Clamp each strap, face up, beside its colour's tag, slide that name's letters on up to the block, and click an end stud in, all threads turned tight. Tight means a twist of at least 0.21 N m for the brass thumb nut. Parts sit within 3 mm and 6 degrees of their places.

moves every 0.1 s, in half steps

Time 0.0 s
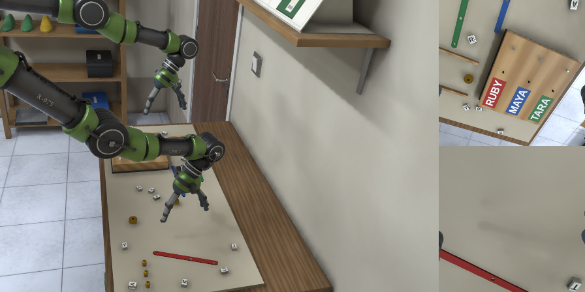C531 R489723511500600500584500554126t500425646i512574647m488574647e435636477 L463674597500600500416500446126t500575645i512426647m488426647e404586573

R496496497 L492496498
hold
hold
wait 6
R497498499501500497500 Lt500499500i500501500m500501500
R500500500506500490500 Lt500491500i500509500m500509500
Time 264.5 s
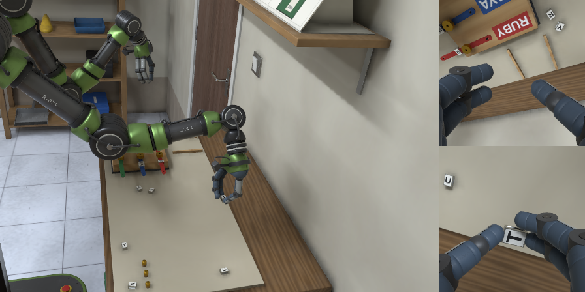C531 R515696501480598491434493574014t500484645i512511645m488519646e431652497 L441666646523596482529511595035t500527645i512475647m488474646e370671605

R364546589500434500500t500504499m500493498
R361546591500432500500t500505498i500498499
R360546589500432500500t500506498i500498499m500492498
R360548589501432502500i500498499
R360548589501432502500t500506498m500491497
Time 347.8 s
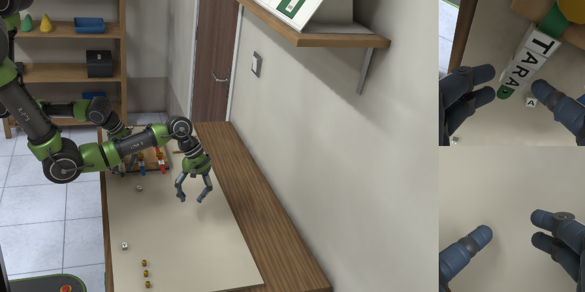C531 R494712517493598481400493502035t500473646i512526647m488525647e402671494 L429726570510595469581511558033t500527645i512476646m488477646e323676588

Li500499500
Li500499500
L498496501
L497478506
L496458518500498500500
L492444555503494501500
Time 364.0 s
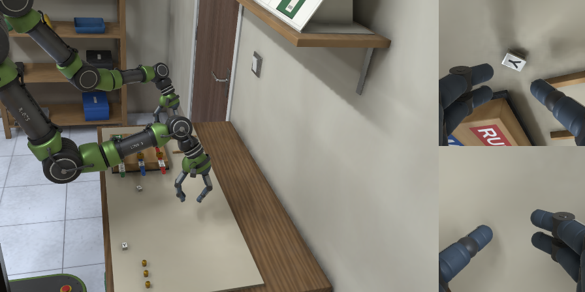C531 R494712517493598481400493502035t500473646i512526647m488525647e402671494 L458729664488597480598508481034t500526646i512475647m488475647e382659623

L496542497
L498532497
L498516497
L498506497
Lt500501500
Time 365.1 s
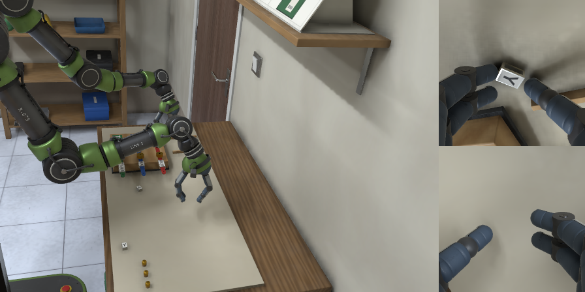C531 R494712517493598481400493502035t500473646i512526647m488525647e402671494 L458736664489597480598507480023t500520646i512479647m488480647e383658624

Lt500496500i500506500
Lt500495498i500502499m500502499
Lt500491497i500504498m500504498
Lt500490496i500505498m500505498
L497488499500504500500i500507497m500505498
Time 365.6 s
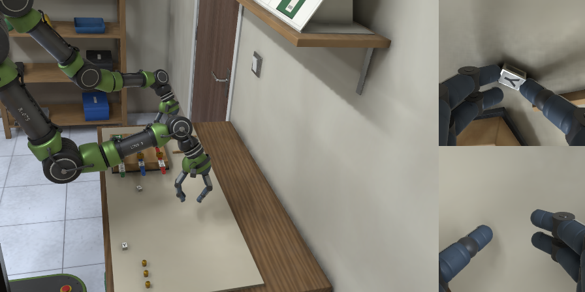C531 R494712517493598481400493502035t500473646i512526647m488525647e402671494 L458736664489597480598508480014t500515645i512482647m488486645e383658623

L497466499500510500500i500508497
L499440498500532500500t500495499m500501500
L500416496500566500500t500498500i500506498m500498501
L501410486500598500500t500499500m500497501
L499420469500618500500
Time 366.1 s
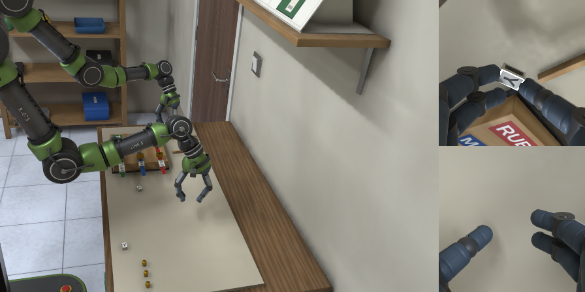C531 R493712517493598481400493502035t500473646i512526647m488525647e402671494 L457724664483597485587508451014t500515645i512481646m488488645e386656625

L497438454504620495500t500497499i500507498m500499500
L495458441514610488500t500495498m500501500
L492474436523596476500i500508498
L489486435532584466500t500494498m500502500
L486492430539584462500t500493498i500509497m500503499
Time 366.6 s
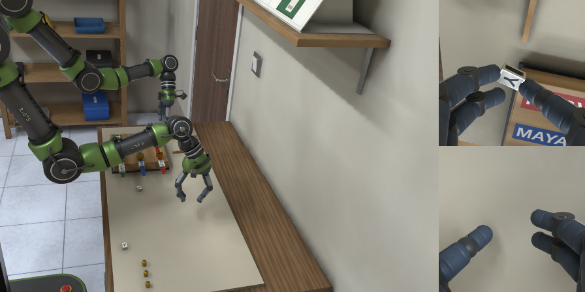C531 R494712517493598481400493502035t500473646i512526647m488525647e401671494 L457716654492599510528512405013t500515645i512481647m488488645e384661616

L487496418548592462500m500502499
L486498405552604471500i500510497m500502499
L487500395555610483500t500495498
L488500392556614494500t500497499i500507498m500498501
L487502390557616503500t500499499i500506498m500497501
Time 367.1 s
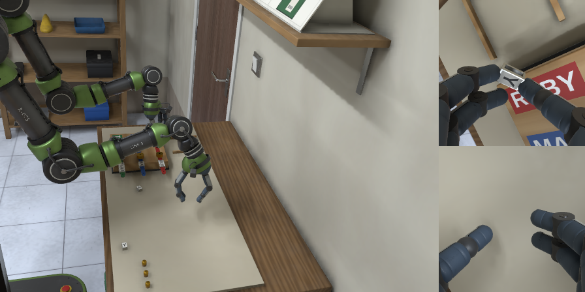C531 R494712517493598481400493502035t500473646i512526647m488525647e402671494 L455715635530588537464547419012t500515645i512481647m488490645e366673596

L488502392555616508500t500498499i500507498
L488500392554616516500t500496499i500508498m500499500
L489500394553616521500t500495499m500501500
L489498394550618525500t500494498i500508497
L490498396548618528500t500493498i500509497m500502499
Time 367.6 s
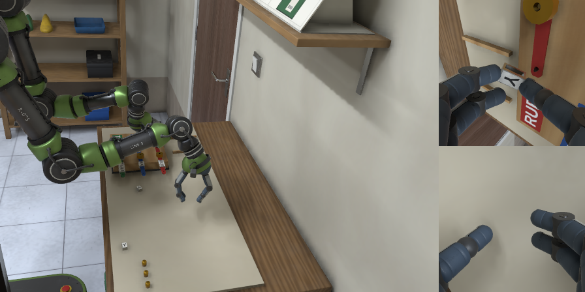C531 R494712517493598481400493502035t500473646i512526647m488525647e402671494 L454715612554578533418558497013t500515645i512482647m488488645e353677587

L491498397544618533500
L492498399540616539500
L493498401534616545500m500501500
L495498404526616552500t500495498i500508497
L497498408520614557500t500496499i500507498m500499501
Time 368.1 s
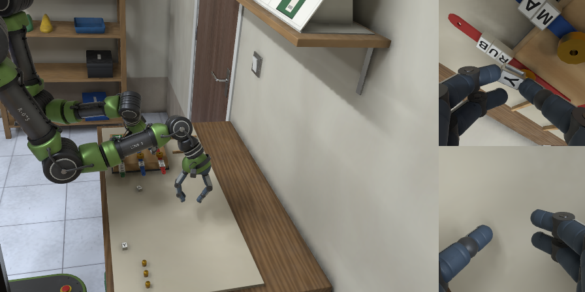C531 R494712517493598481400493502035t500473646i512526647m488525647e402671494 L453715590548587509440525576012t500515645i512482647m488490644e352677584

L497498408517616555500t500498500i500504499m500497502
L494500407513620543500m500497501
L492504408508624527500
L491512414504628511500
L491524427502628503500
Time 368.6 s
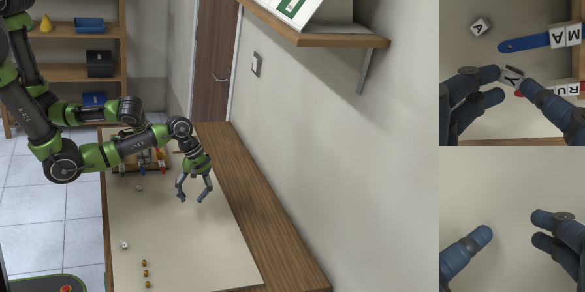C531 R494712517493598481400493502035t500473646i512526647m488525647e402671494 L452716570519597489518508598015t500516646i512481647m488487646e355676582

L495538441500626500500t500498499i500504499m500499500
L497544458499610498500i500503499
L498542476498586497500m500498500
L499530489498554497500i500504499m500499500
L499516498499528498500t500496499i500507498m500501500
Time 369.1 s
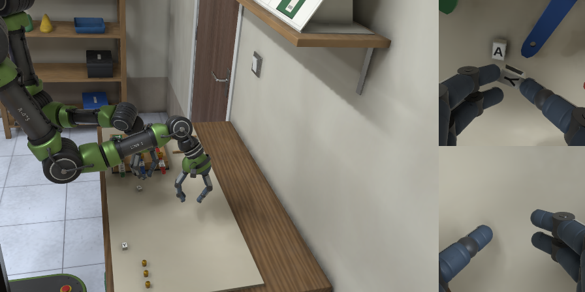C531 R494712517493598481400493502035t500473646i512526647m488525647e402671494 L451724561507598479580507560016t500516646i512481647m488485646e349677584

Lm500502500
Lt500497499i500506498m500501500
L497500499i500505499
Li500504499
hold
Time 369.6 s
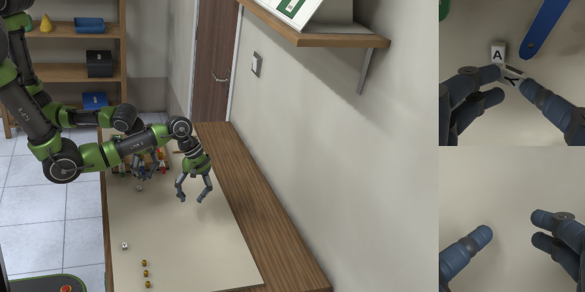C531 R494712517493598481400493502035t500473646i512526647m488525647e402671494 L451725561506597479582507556015t500516646i512481647m488487646e349677584

hold
L497500502
hold
Lt500498499
Lm500499500
hold
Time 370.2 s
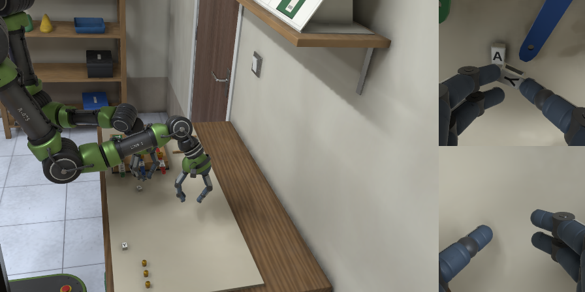C531 R494712517493598481400493502035t500473646i512526647m488525647e402671494 L451726561506597478582507556015t500516646i512481647m488486646e349677584

Li500506498
hold
L498500501t500497499m500501500
L499500510500498500500
L497502520500494500500
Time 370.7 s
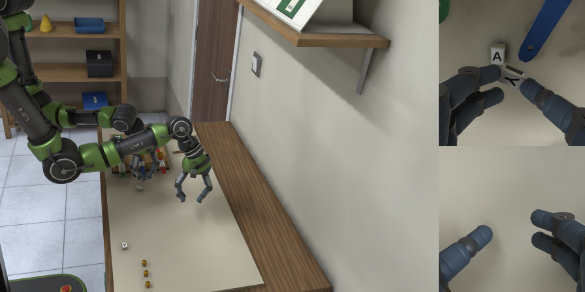C531 R494712517493598481400493502035t500473646i512526647m488525647e402671494 L451726561506597478582507557015t500516646i512482647m488486646e349677584

L494504526
L492506527
L490504528
L490502531
L488500536
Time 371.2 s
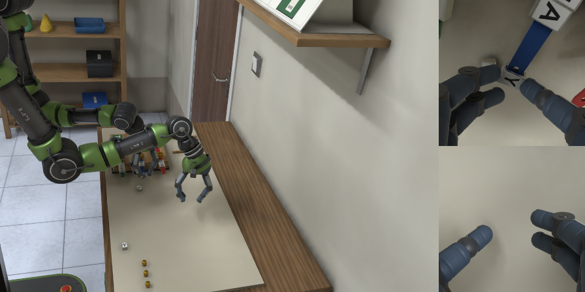C531 R494712517493598481400493502035t500473646i512526647m488525647e402671494 L450727567507597479581507559015t500516646i512482647m488487646e347677585

L487500542
L486498544
L486498544
L488500536t500496499i500506498m500505498
L492500527t500495499m500508497
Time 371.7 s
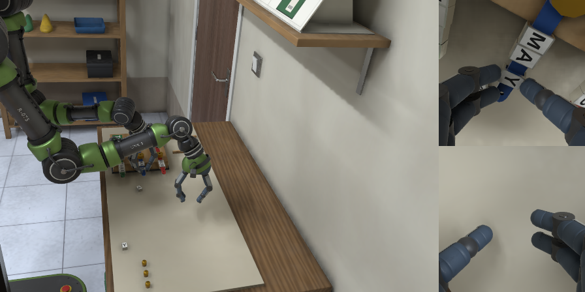C531 R493712517493598481400493502035t500473646i512526647m488525647e402671494 L447726576507597478581508558017t500516646i512482647m488482647e343678586

L495500516t500494498i500507498m500509497
Li500508497m500509497
L499502503t500493498i500509497
L500502500i500510497
hold
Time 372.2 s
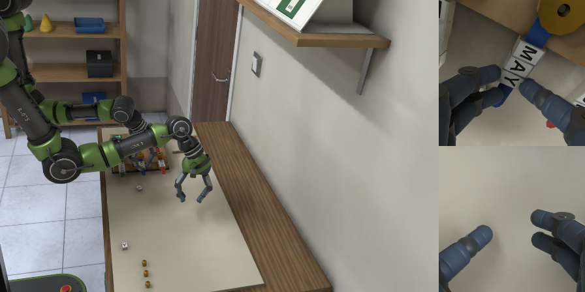C531 R494712517493598481400493502035t500473646i512526647m488525647e402671494 L446726578506597478581508558015t500515646i512482647m488485646e343678586

Lt500493497
R494500506500512500500 Lt500497499i500505499m500504499
R484502513500532500500 Lt500501500i500500499m500501500
R472506524500562500500 Lt500502500i500499500m500498500
R460510536500592500500 Lt500503500i500497500m500497500
